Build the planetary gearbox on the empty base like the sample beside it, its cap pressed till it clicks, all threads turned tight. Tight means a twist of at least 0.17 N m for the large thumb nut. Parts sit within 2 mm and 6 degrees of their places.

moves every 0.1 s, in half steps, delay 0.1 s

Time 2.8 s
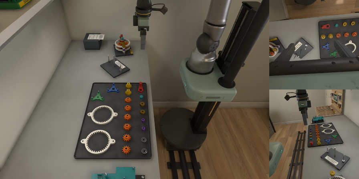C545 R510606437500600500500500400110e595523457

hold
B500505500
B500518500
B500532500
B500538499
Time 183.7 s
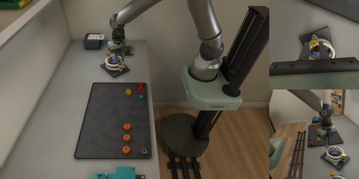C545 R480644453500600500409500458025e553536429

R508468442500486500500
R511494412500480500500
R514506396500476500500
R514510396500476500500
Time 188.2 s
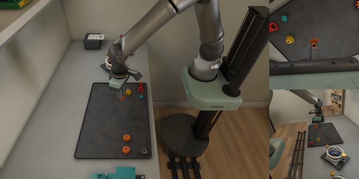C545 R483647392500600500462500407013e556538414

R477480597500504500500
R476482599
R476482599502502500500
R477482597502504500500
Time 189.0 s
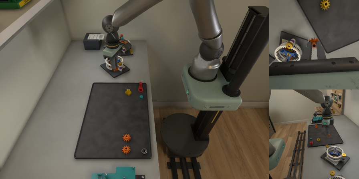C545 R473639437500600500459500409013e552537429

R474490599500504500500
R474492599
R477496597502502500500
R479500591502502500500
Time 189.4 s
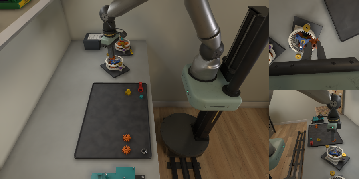C545 R468637459500600500457500410013e546540437

R484516569500502500500
R491538540
R495548516
R500544506
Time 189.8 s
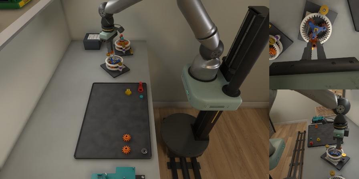C545 R465642472500600500456500410013e540544442

R500530502
hold
R500502498
hold
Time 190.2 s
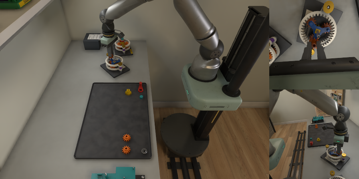C545 R465647472500600500456500410013e538546442

hold
R500500500500502500500
R500502498500504500500
hold
R500502498500502500500
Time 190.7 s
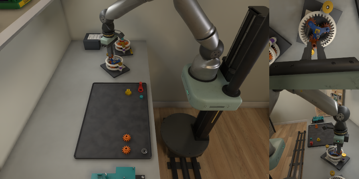C545 R465648472500600500454500411013e538546442

R500504500
R500506500
R500508500
R500508500
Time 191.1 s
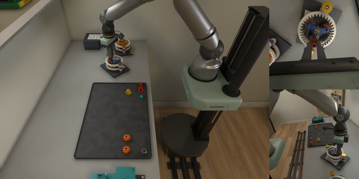C545 R464649472500600500454500411013e538546442

R500510500
R500508500
R500508500
R500508500
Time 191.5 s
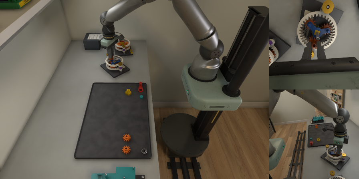C545 R465651472500600500454500411013e537547442

R500508500
hold
hold
hold
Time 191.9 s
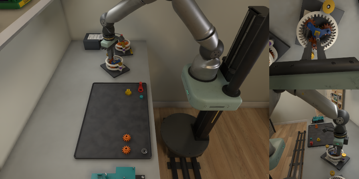C545 R465652472500600500454500411013e537547442

R500500500500500500510
R500500500500500500509
hold
hold
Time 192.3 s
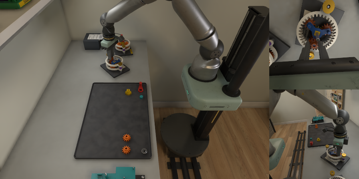C545 R465652472500600500454500411022e537547442

R500490500
R500472500
R500454496500500500503
R502442488
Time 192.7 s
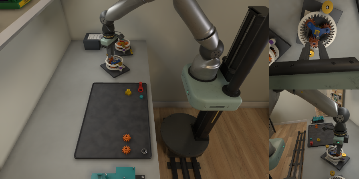C545 R465646471500600500454500411025e539545441

R507450466
R514474436
R519496411
R522504399
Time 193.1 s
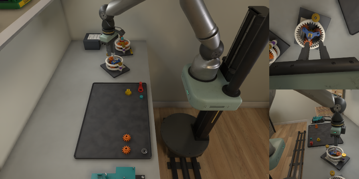C545 R467639458500600500454500411025e545540436

R524506397
R524510397
R522512397e520494457
R522516397
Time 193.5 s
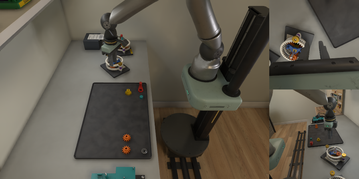C545 R472641435500600500454500411025e551538427

R522516397
R524516399
R522516397
R522516397
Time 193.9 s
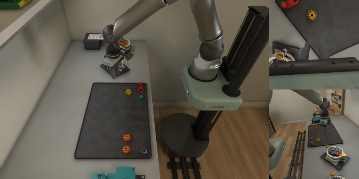C545 R477645412500600500454500411025e554538419

R522516397
R524516397
R524516397
R522516399
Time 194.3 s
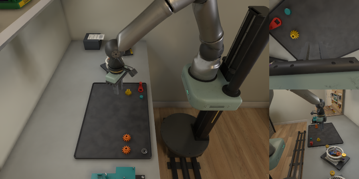C545 R482649389500600500454500411025e555541409

R522516397
R522518397
R522516397
R522516399
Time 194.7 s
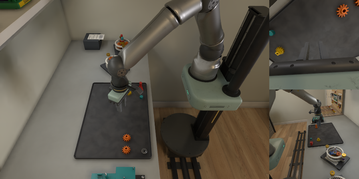C545 R487652366500600500454500411025e556546399

R524518399
R522522401e506536446
R517526421e504534452
R510530454
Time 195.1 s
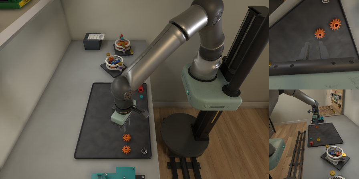C545 R491657345500600501454501411025e557553388

R505526480
hold
hold
hold
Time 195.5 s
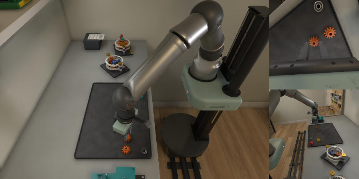C545 R492661342500600500454500411025e556555386

hold
R498508500500500500497
R498516502
R500518502
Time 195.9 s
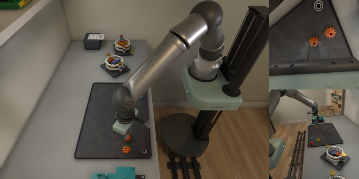C545 R492662342500600500454500411022e556556385

R500516500
R500510500
hold
hold
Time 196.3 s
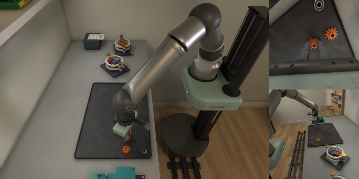C545 R492665342500600500454500411022e555557385

R500500500500500500484
hold
hold
hold
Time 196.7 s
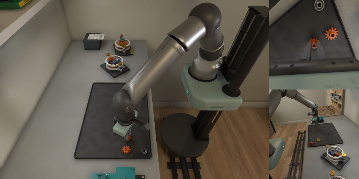C545 R492665342500600500454500411013e555557385

R500496500
R500482500
R498466502
R495450518500502500500
R491444540500506500500
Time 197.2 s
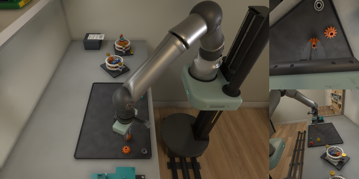C545 R492659343500600500454500411013e557553387

R486456568500510500500
R481474589500514500500
R479482597500516498500
R478482599500516498500
